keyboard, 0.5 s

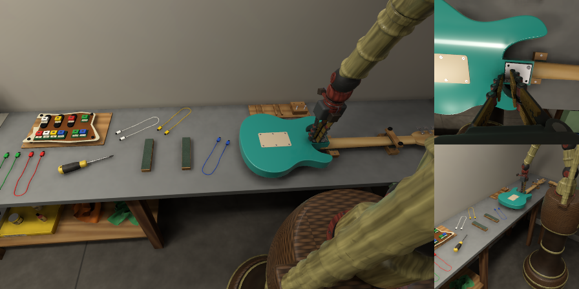R 417 731 631, 0 100 0, 98 0 19, 17. Base. Camera 832, 2 78 62, 100 -3 0

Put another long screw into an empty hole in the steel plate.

> r29 w5 q18
